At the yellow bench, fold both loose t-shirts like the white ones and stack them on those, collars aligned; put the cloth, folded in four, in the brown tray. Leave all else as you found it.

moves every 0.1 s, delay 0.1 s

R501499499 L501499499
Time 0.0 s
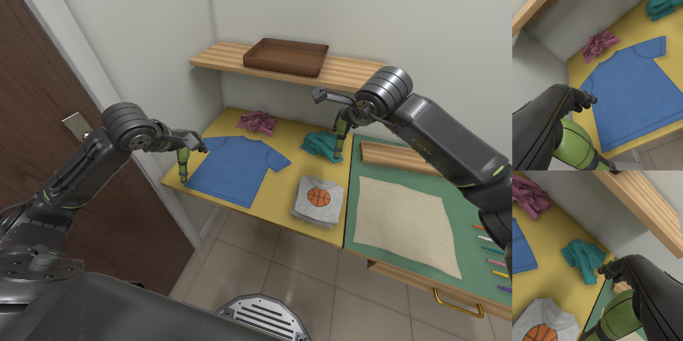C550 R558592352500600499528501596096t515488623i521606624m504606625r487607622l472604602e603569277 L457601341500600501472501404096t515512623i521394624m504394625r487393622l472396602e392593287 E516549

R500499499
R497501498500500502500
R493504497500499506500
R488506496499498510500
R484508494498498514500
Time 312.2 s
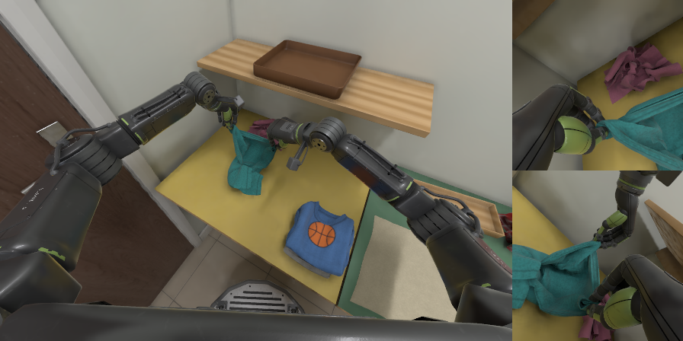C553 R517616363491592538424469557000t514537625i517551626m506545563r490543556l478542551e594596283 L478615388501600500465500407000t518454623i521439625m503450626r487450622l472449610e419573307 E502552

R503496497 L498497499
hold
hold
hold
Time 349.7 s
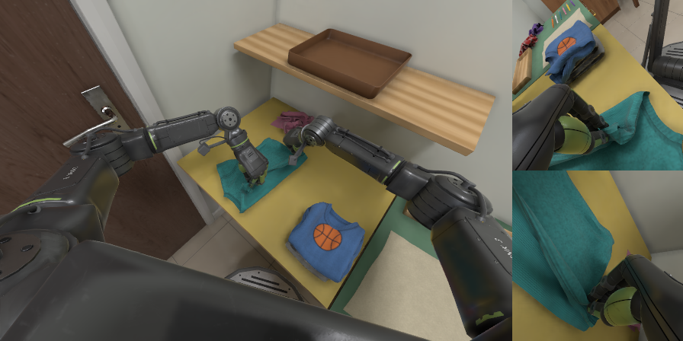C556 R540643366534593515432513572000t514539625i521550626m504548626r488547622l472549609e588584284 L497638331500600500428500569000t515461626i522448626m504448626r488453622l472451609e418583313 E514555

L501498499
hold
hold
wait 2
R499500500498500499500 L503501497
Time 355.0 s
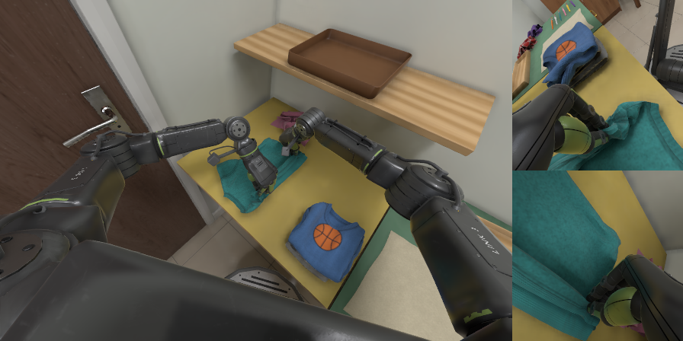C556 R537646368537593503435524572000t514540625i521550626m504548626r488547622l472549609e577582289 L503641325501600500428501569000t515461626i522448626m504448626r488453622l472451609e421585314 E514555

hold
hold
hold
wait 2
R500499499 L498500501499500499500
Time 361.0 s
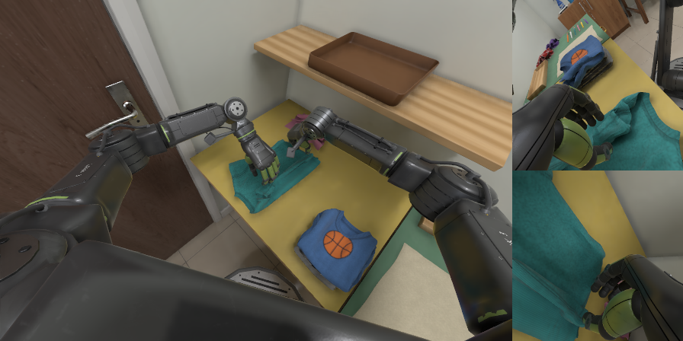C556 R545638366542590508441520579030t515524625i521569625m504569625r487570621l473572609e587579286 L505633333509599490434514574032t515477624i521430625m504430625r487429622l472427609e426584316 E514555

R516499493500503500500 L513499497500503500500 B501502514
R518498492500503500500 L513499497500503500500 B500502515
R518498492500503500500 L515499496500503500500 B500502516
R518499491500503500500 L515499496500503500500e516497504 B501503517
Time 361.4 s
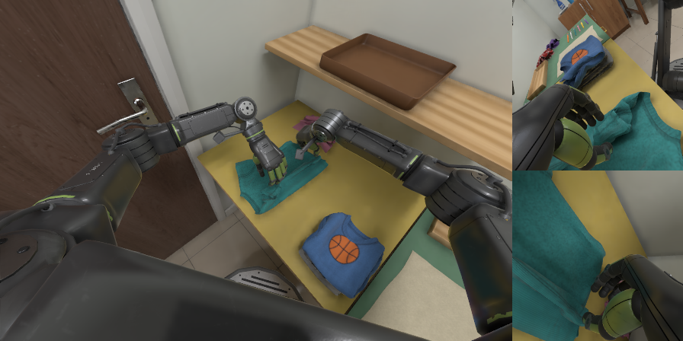C556 R553638363542590506445520581030t515524625i521569625m504569625r487570621l473572609e593578282 L510633332509599489438514577032t515477624i521430625m504430625r487429622l472427609e432584318 E514555

R519499491500503500500 L515499496500504500500 B501503517
R519500492500503500500 L515499496500504500500 B501503517
R519499491500504500500 L515499495501503500500 B501502517
R519498490500504500500 L515499495501503500500 B501502517
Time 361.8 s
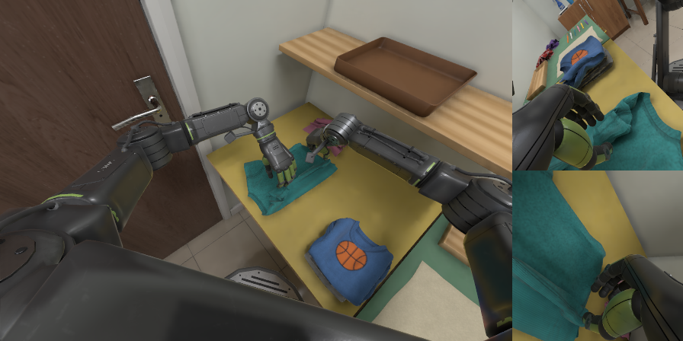C556 R561638359542590504449520584030t515524625i521569625m504569625r487570621l473572609e599579278 L517633331508599488442514580032t515477624i521430625m504430625r487429622l472427609e439584319 E514555

R519498489500504500500 L516499495500503500500 B501503517
R518499489500503500500 L515499495500503500500 B501503517
R517499490500503500500 L513499495500504499500 B501503517
R516499490500503500500 L513499495500504499500 B501502516
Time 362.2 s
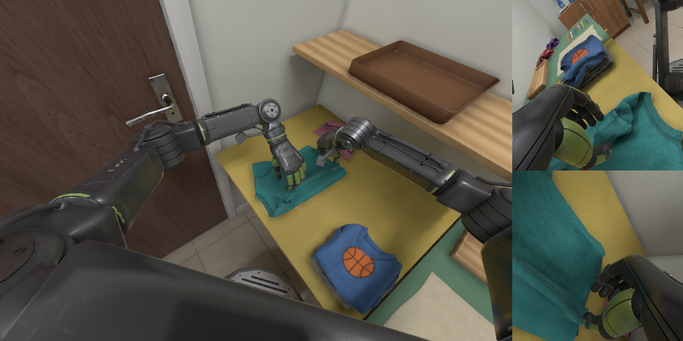C556 R569638355543590502454520586030t515524625i521569625m504569625r487570621l473572609e605579273 L524633329508599488446514583032t515477624i521430625m504430625r487429622l472427609e446584320 E514555

R515499490500503500500 L514499494500503500500 B501502516
R516499491500503500500 L513499494500503500500 B500502515
R514499491500503500500 L511498495500503500500 B500503514
R512498491500503500500 L510498495501502500500 B501502513
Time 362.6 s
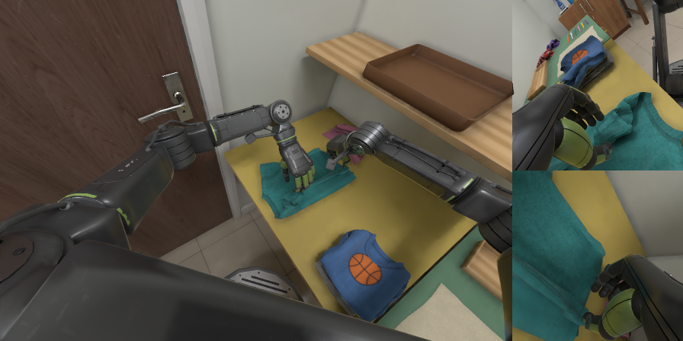C556 R576638351542591500458520588030t515524625i521569625m504569625r487570621l473572609e610578269 L530633327507599487451515586032t515477624i521430625m504430625r487429622l472427609e452584320 E514555

R511498492500503500500e508496493 L509499496501502500500 B501502512
R511499493500502500500 L509500497500502500500 B501502511
R509499493500502499500 L508499496500502500500 B500502510
R507499494 L506498496500502500500 B500501508
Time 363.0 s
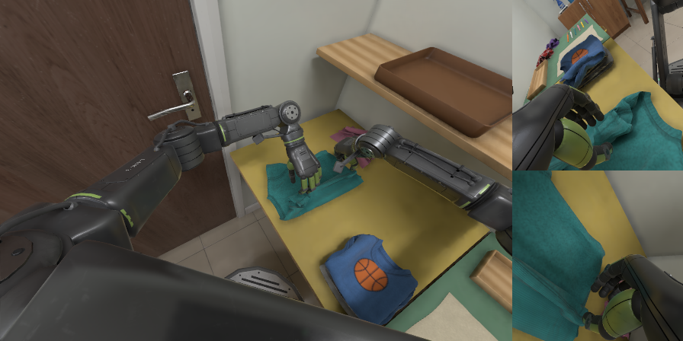C556 R581638348542591499461519590030t515524625i521569625m504569625r487570621l473572609e613577265 L534633325507599488453514587032t515477624i521430625m504430625r487429622l472427609e458584319 E514555

R506499494500501500500 L504499496 B500501507
R505499495 L504499497 B501501505
R503499497500501500500 L502499498500501500500 B501500504
L501499499
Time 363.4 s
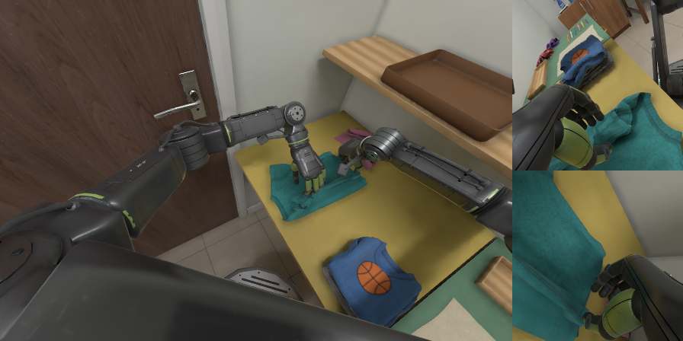C556 R584638346543590498462520591030t515524625i521569625m504569625r487570621l473572609e615577263 L537633324506599488455514588032t515477624i521430625m504430625r487429622l472427609e460584319 E514555

R500499499 B500500501
hold
R500499500
hold
hold
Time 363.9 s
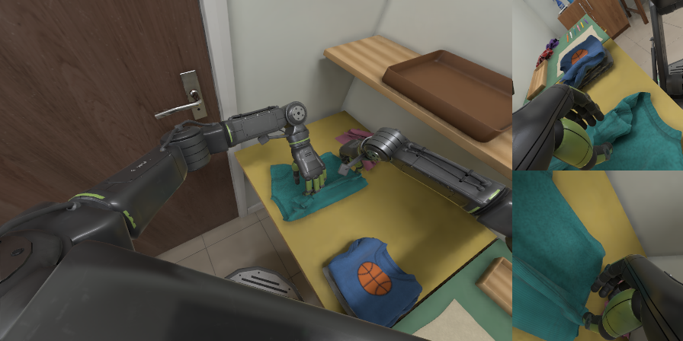C556 R585638346543590498463520591030t515524625i521569625m504569625r487570621l473572609e615577263 L537633324506599488456514589032t515477624i521430625m504430625r487429622l472427609e461583319 E514555

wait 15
E498500
E483499
E457497
E430496
E418495
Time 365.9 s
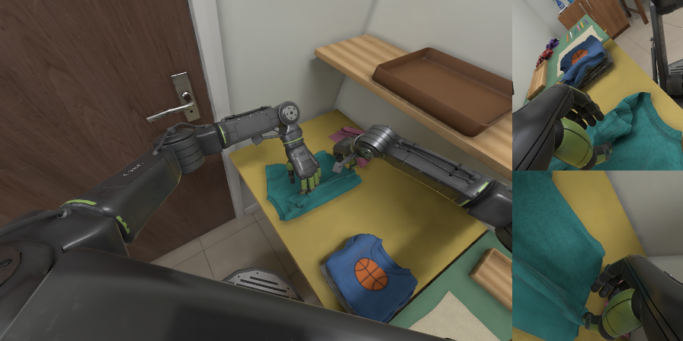C556 R577638351543590500457520588030t515524625i521569625m504569625r487570621l473572609e613577271 L530633327507599488450514585032t515477624i521430625m504430625r487429622l472427609e455584316 E511555

E428496
hold
hold
hold
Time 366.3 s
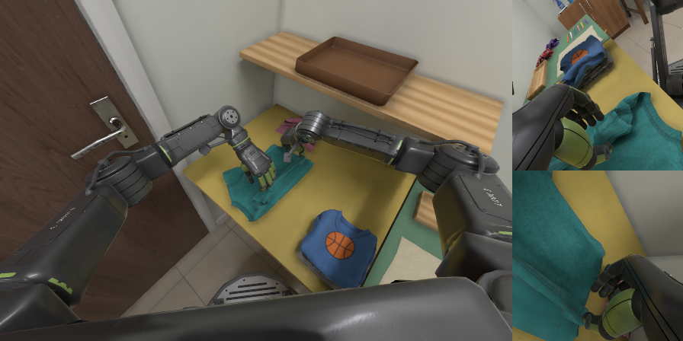C555 R536638369540590513432520571030t515524625i521569625m504569625r487570621l473572609e595577303 L499633331510599491426514566032t515477624i521430625m504430625r487429622l472427609e431584298 E493554

hold
hold
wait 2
R501499500
R503499500 L502499501 B499502501
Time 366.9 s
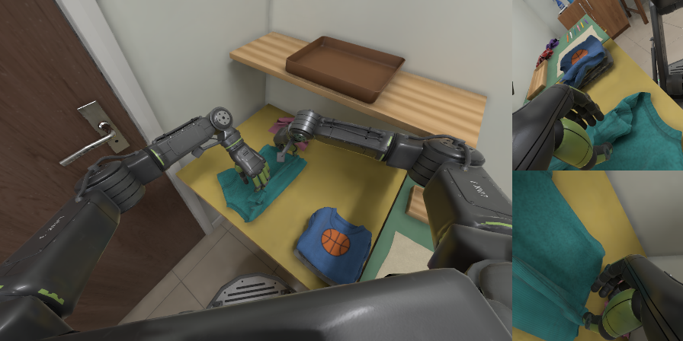C554 R533638369540590514431520569030t515524625i521569625m504569625r487570621l473572609e593577305 L497633331510599491425514564032t515477624i521430625m504430625r487429622l472427609e429584297 E492554

R506499502 L506499502 B498505501
R509498502 L509499502 B497507502
R511498502500501500500 L510498503500501500500 B497509502
R512498503 L511498504 B496511503
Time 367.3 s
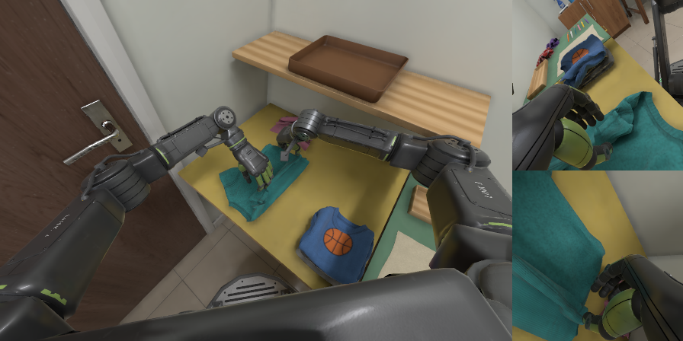C555 R536638370540591514431520569030t515524625i521569625m504569625r487570621l473572609e595577304 L500634332510599491425514564032t515477624i521430625m504430625r487429622l472427609e432584297 E492554

R514499505 L513499505 B495513504
R514499505500501500500 L514499506501501500500 B495514504
R515498504 L514498505 B495514504
R515499504 L513499505 B495513504
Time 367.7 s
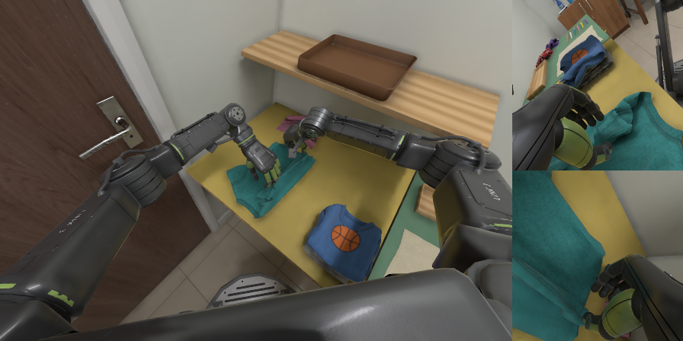C555 R542638372540591513432520570030t515524625i521569625m504569625r487570621l473572609e598576303 L506633335510599491426514566032t515477624i521430625m504430625r487429622l472427609e441582299 E492554

R514499504 L512499504 B496511503
R512499503500501500500 L511499503500501500500 B497509502
R509499502 L508499503 B497507502
R504499501 L505499502 B498505502
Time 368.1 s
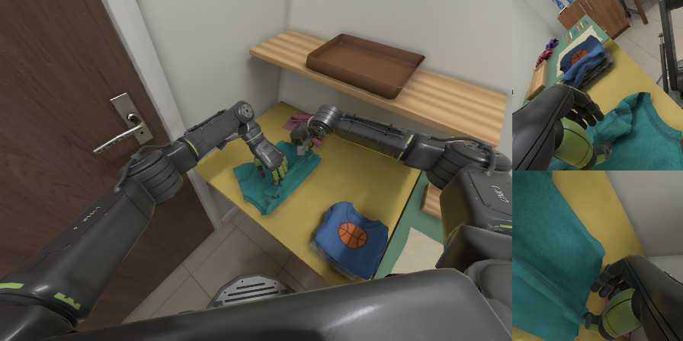C555 R548639374540591513432520571030t515524625i521569625m504569625r487570621l473572609e600575301 L512634337510599490427514566032t515477624i521430625m504430625r487429622l472427609e450580300 E492554

R501498500
hold
hold
hold
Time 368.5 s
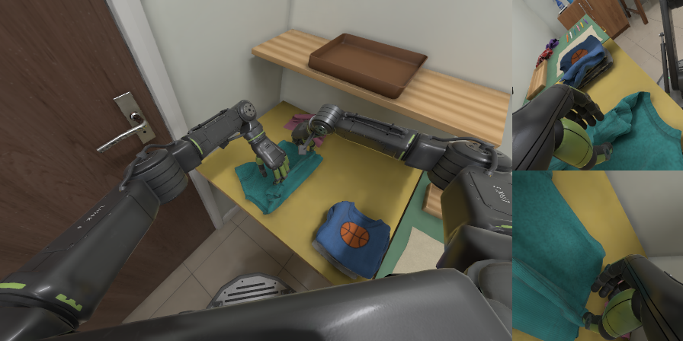C555 R549638375540591513432520571030t515524625i521569625m504569625r487570621l473572609e600575300 L512634337510599490427514566032t515477624i521430625m504430625r487429622l472427609e452579300 E492554

hold
hold
R498498499501499502500t500501500m500499500r500499500l500499500 L497497500500493501500t500501500i500499500m500499500r500499500l500499500
R497497499501499504500 L495496501501486501500e473505500
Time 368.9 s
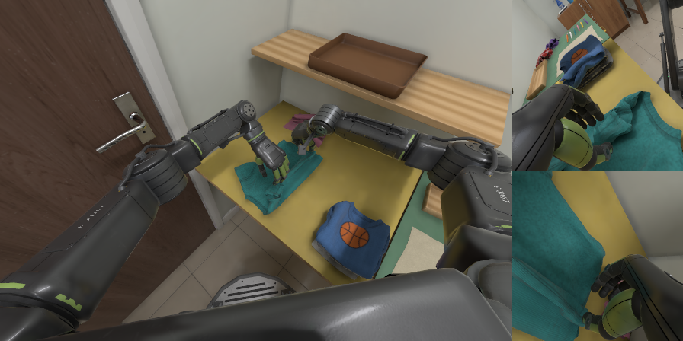C555 R549638375540591513432519571030t515524625i521569625m504569625r487570621l473572609e600575300 L512633337510599491426514565032t515477624i521430625m504430625r487429622l472427609e452579300 E492554

R496497499501499504500 L494495501501484501500e469504499
R496497499501499504500 L494495501500484501500
R497497499501499504500 L495495501500484501500
R497497500501499504500 L495495501501484501500
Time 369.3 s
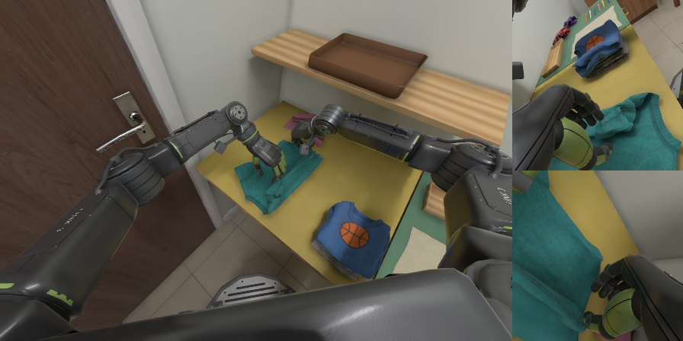C555 R547638375534593515430514570029t515525625i521569625m504568625r487569621l473571609e602575299 L510632339510599494412511545034t515478624i521429625m504429625r487428622l472427609e440581299 E492554

R496497500501499504500 L495495501501484501500
R496497499501499504500 L494495502500484502500
R496497499501498504500 L494495502500484502500
R497497499501498504500 L495495502501484501500
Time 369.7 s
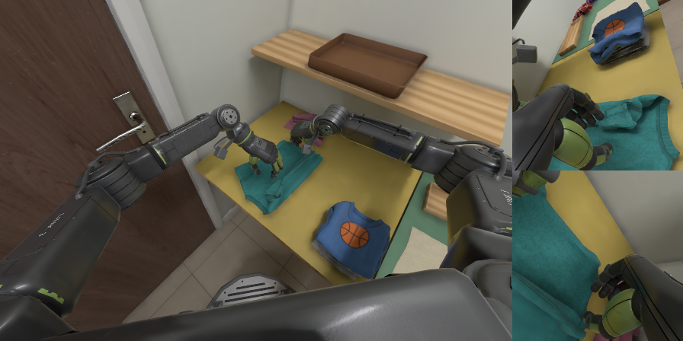C555 R546637375527595517428508569029t515525625i521569625m504568625r487569621l473571609e603576298 L508630340508600497403509522034t515478624i521429625m504429625r487428622l472427609e430582297 E492554

R497497500501499505500 L495496501501484501500
R497497500501499505500 L495496501501484501500e484495497
R497497499501499504500 L495495502501483501500
R496497499501499504500 L494495502500483502500
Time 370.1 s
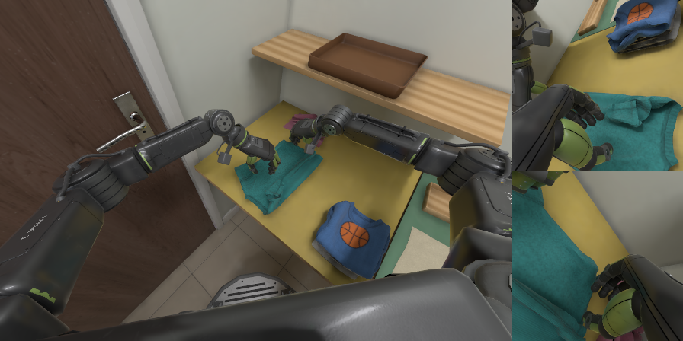C555 R544636376520596519426502567029t515525625i521569625m504568625r487569621l473571609e604576297 L506629341507600500400507497034t515478624i521429625m504429625r487428622l472427609e422581295 E492554

R495498500500499504500 L494497503499483501500
R496498502500499505500 L494498504499482500500
R495498502501498505500 L494499504498482500500
R495498502501498504500 L495499504498482500500
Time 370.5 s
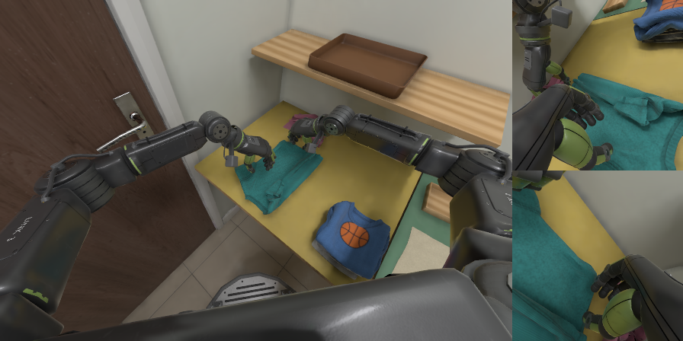C555 R542636377513597520425497566029t515525625i521569625m504568625r487569621l473571609e604576296 L504628343505600500405505471034t515478624i521429625m504429625r487428622l472427609e417580294 E492554

R496499502501499504500 L494499503498482500500
R495498502501499505500 L494499503499482499500
R495498501501499505500 L495499504499482499500
R495498501501499504500 L494499504498481500500
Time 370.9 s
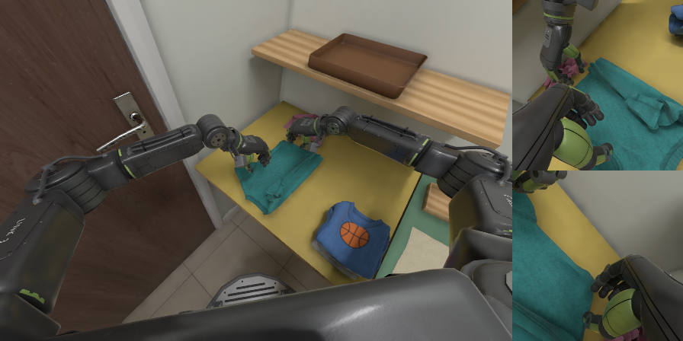C555 R540636378506598521424490564029t515525625i521569625m504568625r487569621l473571609e604577296 L502628345506600500416505446034t515478624i521429625m504429625r487428622l472427609e414579293 E492554

R495498502501499504500 L494499504498481500500
R495498502500498505500 L495499504498482500500e500500500
R495498502500498505500 L495499503498482500500e502500501
R495499502501499504500 L494498504499482500500
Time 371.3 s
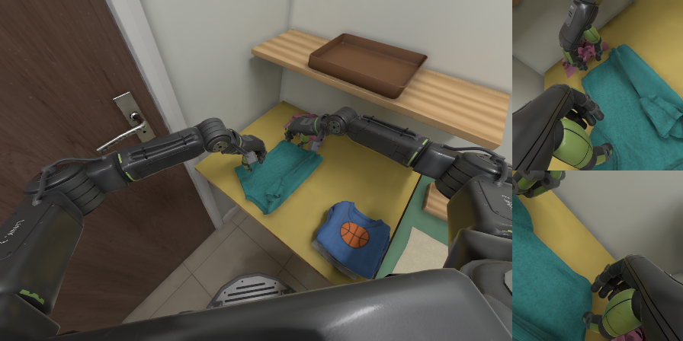C555 R538636379499598522423485562029t515525625i521569625m504568625r487569621l473571609e604578296 L499628348507600498435503424034t515478624i521429625m504429625r487428622l472427609e413580293 E492554

R495499502501499504500 L494499504499482500500
R495498501501499505500 L495499504498482499500
R496498501501499505500 L495499504498481499500
R496498502500499504500 L494500503498481500500
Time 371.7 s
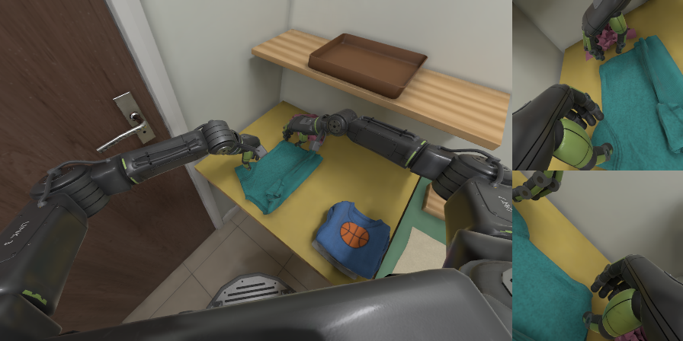C555 R536636380491597523424478561029t515525625i521569625m504568625r487569621l473571609e603579296 L497628350508600498459501409034t515478624i521429625m504429625r487428622l472427609e414581292 E492554

R494499503 L494501503499482499500
R492500503 L493503504500483498500
R491500503499500500500 L493504504501484498500
R492499504498500499500 L493504504501483498500e506505500
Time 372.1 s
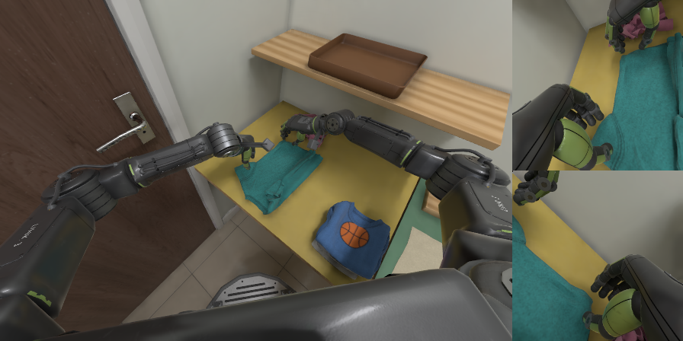C555 R533636382488597523424477561029t515525625i521569625m504568625r487569621l473571609e601581297 L495629352511599499485501401034t515478624i521429625m504429625r487428622l472427609e417584292 E492554

R493499504 L493504504500483498500e507504501
R493499504499500499500 L493505504500483498500e508506500
R493500504 L493505504501483498500e508507500
R492499504499500500500 L494504503501483498500
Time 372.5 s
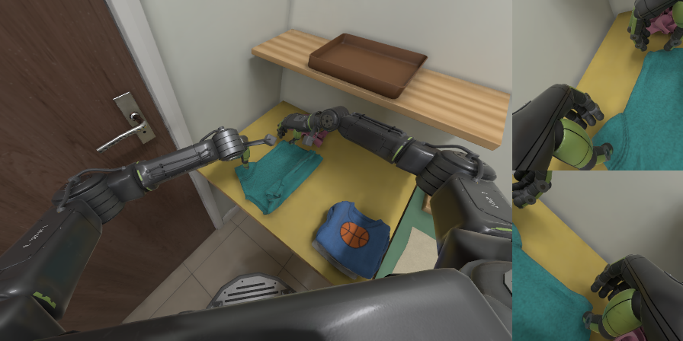C555 R531636385490597520424479561029t515525625i521569625m504568625r487569621l473571609e598581300 L492632355514599503512501401034t515478624i521429625m504429625r487428622l472427609e419587292 E492554

R493500504499500499500 L494504503500483498500
R492499504499500499500 L493504504500483498500e509501502
R492500504 L493504504501483498500e509499503
R492499504499500500500 L493504504501483498500
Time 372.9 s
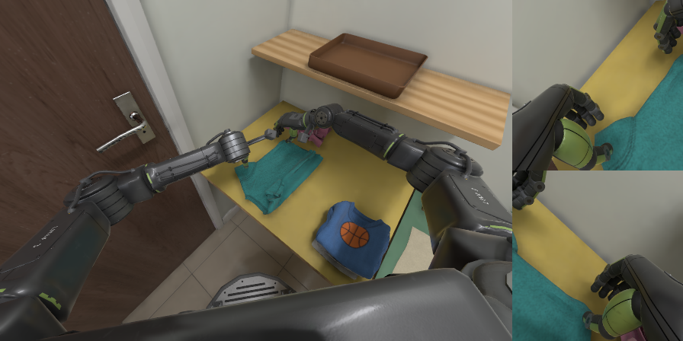C555 R528637387490598519424481562029t515525625i521569625m504568625r487569621l473571609e594581303 L489634357516598508537501407034t515478624i521429625m504429625r487428622l472427609e423589292 E492554

R493500504498500499500 L493505504500483498500
R493499503 L494503503500485498500
R495499501 L497501501500491499500
hold
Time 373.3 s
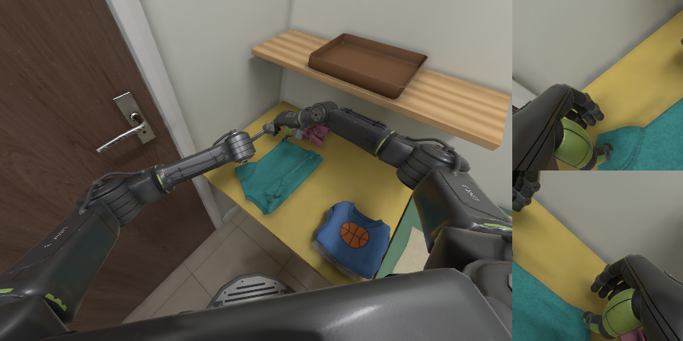C555 R525637389491598516423483562029t515525625i521569625m504568625r487569621l473571609e590581305 L487636359517598512558500419034t515478624i521429625m504429625r487428622l472427609e427591292 E492554

R499498499
L499499499501500500500
hold
L499499499500500500500
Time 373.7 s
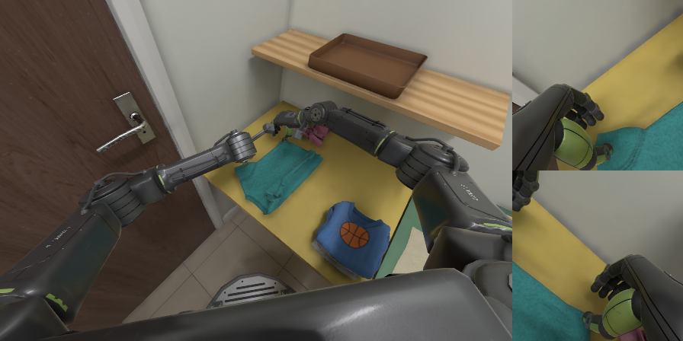C555 R525637389491598517423483562029t515525625i521569625m504568625r487569621l473571609e589581305 L487636359517598513559500419034t515478624i521429625m504429625r487428622l472427609e428591292 E492554

hold
hold
L499499499
R498498498 L498499499
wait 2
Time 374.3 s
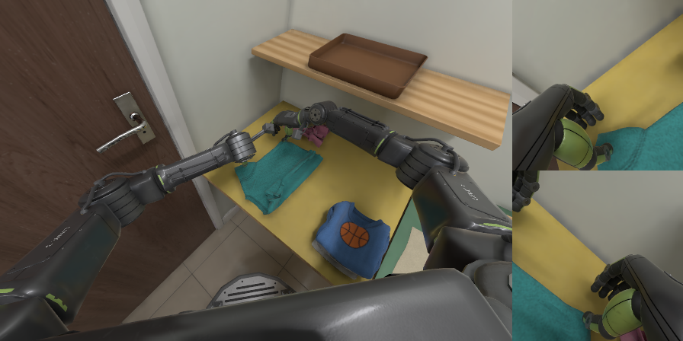C555 R524637389491598517423483562029t515525625i521569625m504568625r487569621l473571609e589581305 L487636359517598512559500419034t515478624i521429625m504429625r487428622l472427609e427591292 E492554

hold
R499504500497501496500 L499505499499500500500
R499510500494501492500 L499510499
R499512500493501490500 L499513500499500499500
R499512499494501490500 L499513500498500499500
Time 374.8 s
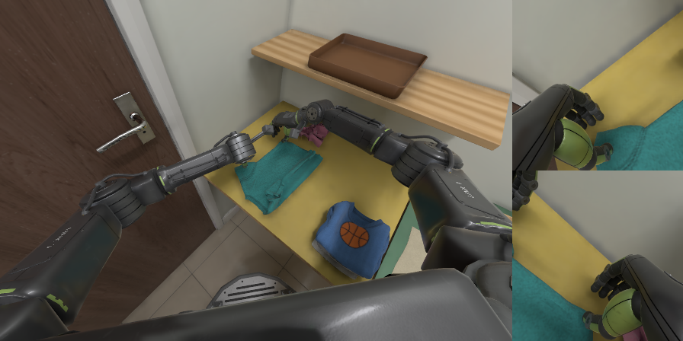C555 R524640389497599512423490563029t515525625i521569625m504568625r487569621l473571609e586581307 L486638359517598511559499419034t515478624i521429625m504429625r487428622l472427609e428592292 E492554

R499512499494501491500 L499513499
R499511499494501492500 L499511499499501500500
R500506499496500495500 L499506499
R500500499499500498500
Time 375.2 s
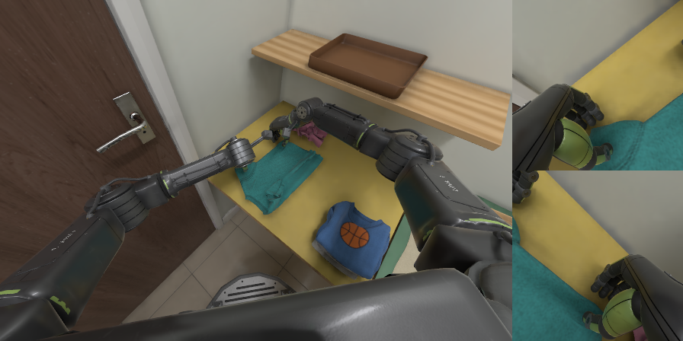C555 R525646388510599502424507564029t515525625i521569625m504568625r487569621l473571609e578580311 L486645359517598509558497419034t515478624i521429625m504429625r487428622l472427609e429594290 E492554

hold
hold
R499502499 L499501499
R499504499 L499503499
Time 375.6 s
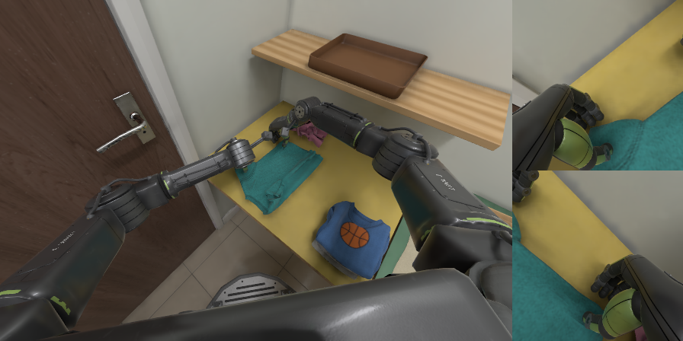C555 R525646389512599501424509564029t515525625i521569625m504568625r487569621l473571609e577579311 L487645359517598509558497419034t515478624i521429625m504429625r487428622l472427609e429595290 E492554

R499503499 L499503499
hold
hold
hold
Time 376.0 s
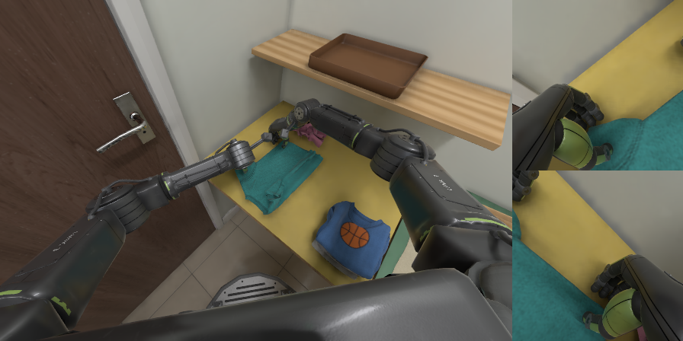C555 R525648389512599501424509564029t515525625i521569625m504568625r487569621l473571609e577580311 L486646359517598509558497419034t515478624i521429625m504429625r487428622l472427609e429595290 E492554

hold
R499500499 L500500499
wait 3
L499499499
R500499499 L499500499
R500500499
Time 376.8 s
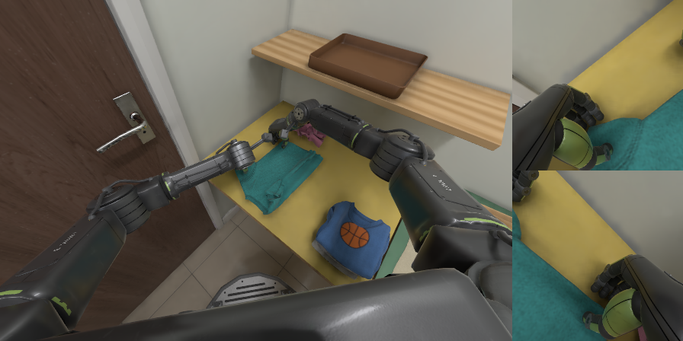C555 R525648389512599501424509564029t515525625i521569625m504568625r487569621l473571609e576580311 L487647359517598509558497419034t515478624i521429625m504429625r487428622l472427609e429595290 E492554

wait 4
Lm500499500
L499500499
hold
hold
L499501499m500499501e500497502
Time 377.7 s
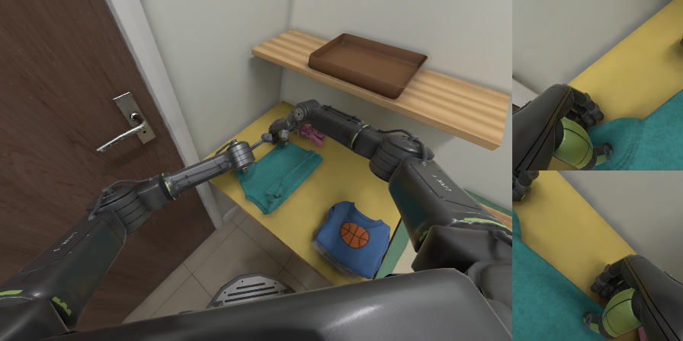C555 R525648389512599501424509564029t515525625i521569625m504568625r487569621l473571609e576581311 L487647359517598509558497419034t515478624i521429625m504429625r487428622l472427609e429595290 E492554

R499500499
Lr500499500
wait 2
R500498498t500505500i500497500m500495500r500495500l500495500 L500501498t500496500i500504500m500504500r500505500l500505500
R501498497 L500501497
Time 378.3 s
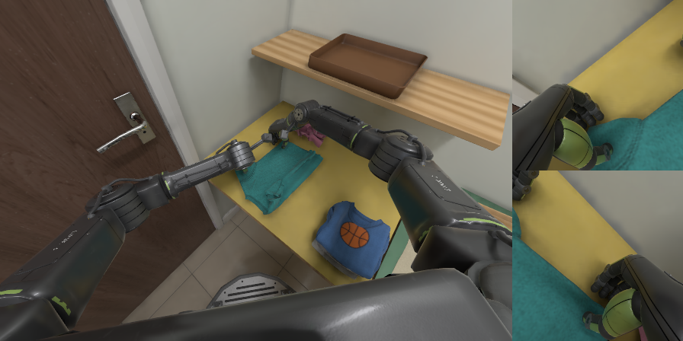C555 R525649389512599501424509564029t515525625i521569625m504568625r487569621l473571609e576581311 L486647360517598509558497419034t515478624i521429625m504429625r487428622l472427609e429595290 E492554

R502499497t500505500i500496500m500495500r500495500 L501501496t500496500m500504500r500505500l500505500
Rt500505500i500496500m500495500r500495500l500496500 Lt500496500i500503500m500504500r500505500l500505500
R501499498t500504500m500495500r500495500l500496500 L501501497t500496500i500503500m500504500r500505500l500506500
Rt500505500i500496500m500495500r500495500l500496500 L501501497t500496500i500503500r500505500l501506500
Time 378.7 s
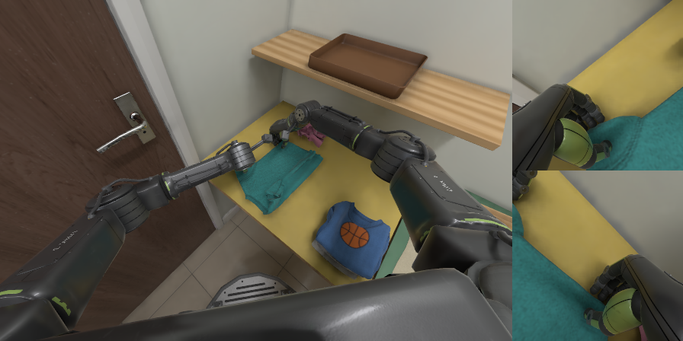C555 R526649388512599501424509564018t515531625i521564625m504562625r487563621l473566609e577581311 L487647359517598509558497419025t515473624i521433625m504433625r487434622l472432609e429595290 E492554

R501498497t500505500i500496501m500495500r500495500l500496500 L501500496t500496500i500503500m500504500r500505500l501506500
Rt499505500i500496500m500495500r500495500l500496500 L501500496t500496500i500504500r500505500l500506500
R501499497t499505500i500495500m500495500r500495500l500496500 L501500497t500496500m500504500r500505500l500505500
R501499497t500505500i500494500m500494500r500495500l500496500 L501500497t500496500i500504500m500504500r500505500l500506500
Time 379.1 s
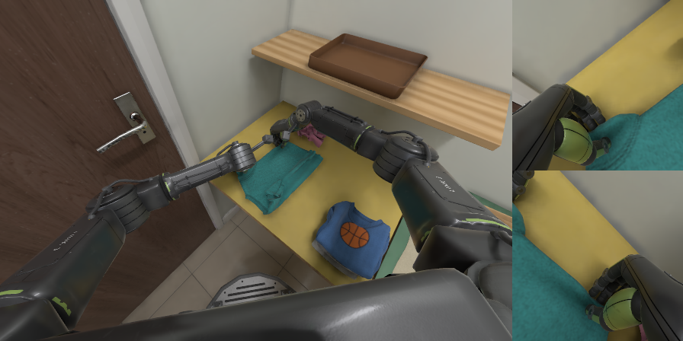C555 R526649388512599501424508564007t515536625i521560626m504556626r487556622l472560609e578581310 L487647358517598509558497419016t515469624i521437625m504438625r488440622l473440609e429595290 E492554

R501499498t500505500m500494500r500495500l500496500 L501500497t500495500i500504500m500504501r500505500l500506500
R501499498t500506500i500494500m500494500r500495500l500496500e500497502 L501500497t500495500i500504500m500504501r500505500l500506500
R501499498t500507499i500493499m500495499r500495500l500496500 L501500497t499495500i500504500m500504500r500505500l500506500
R501499498i500493499l500495500 L501500497t500494500i500505500m500505500r500505500
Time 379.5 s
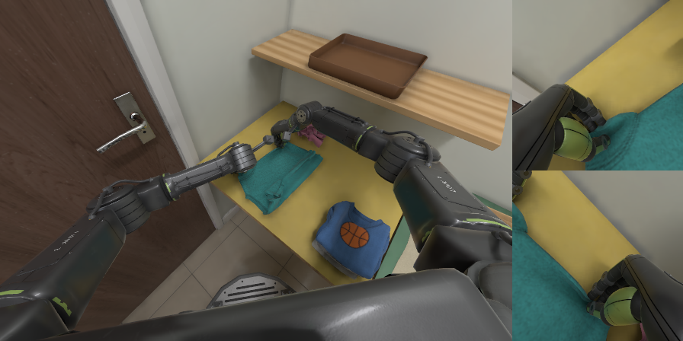C555 R527649387512599501424508564000t515540625i521555626m504551627r487550622l472555609e579580310 L488647358517598509558497419009t516465625i521441625m504442625r487446622l472447610e429595290 E492554

R500499498i500495499m501495498l500495500 Lt500493500i500505500m500505500r500505500
Rt501514495i499492497m501494497 Lt500492500i500506500m500505500
Rt501521492i498489495m501492496 Lt500495499i500507499m500506499
Rt502523491i498488495 Lt500496498i500509498m500507499
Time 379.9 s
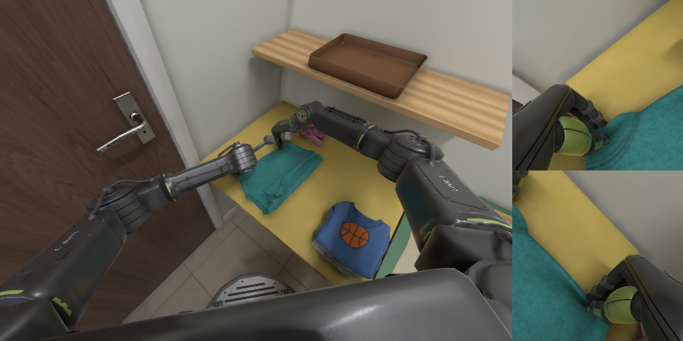C555 R527649387512599501424509564000t515540626i522553626m504550627r487547622l472550609e580580310 L488647357517598509558497419004t515463626i521443627m504445626r487452622l472451610e429595290 E492554

Lm500508499
Rt502521492 Lt500490497i499505498m500503498
Lt501482495i499507497m500503497
Lt502475492i498510496m500504496
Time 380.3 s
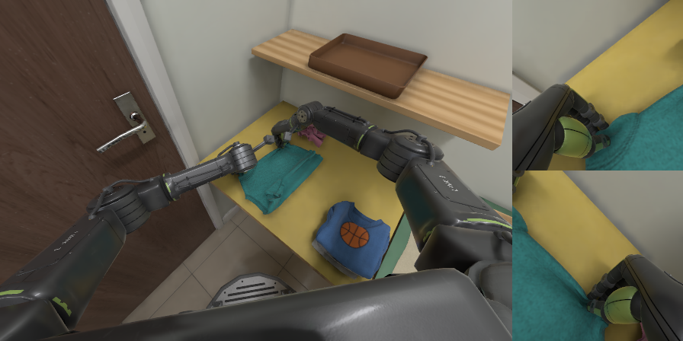C555 R527649387512599501424509564000t515541625i521554626m504550627r487547622l472549609e580580310 L488647357517598509558497419003t515466626i522447626m504449627r487453622l472451610e429595290 E492554

Lt502475491i498512495
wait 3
R500498499 L499500498500499500500
R501495498502500502500 L500496497500498500500
R502492497504500504500 L502491496501496501500
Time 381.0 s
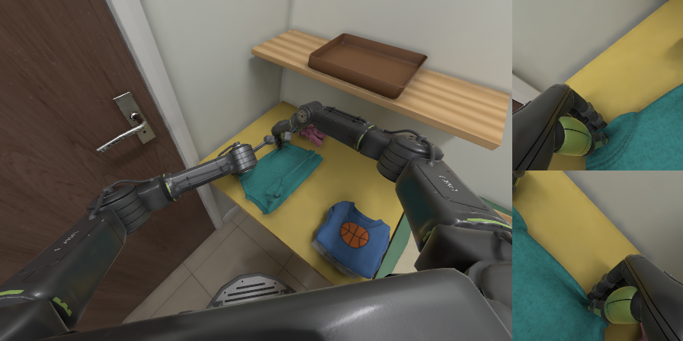C555 R527649387512599501424509564000t515541625i521554626m504550627r487547622l472549609e580580310 L488647357518598509559497419001t514463626i520446626m503446626r487452622l472451610e430595290 E492554

R503490496504499505500 L504488495501495501500t503479493i500511496
R503490495504499505500 L505487495501495501500t502484495i500508497m501505498
R503490495505499505500 L504487496502495501500t502486496i500508498
R502491496504499505500 L503488496502496501500
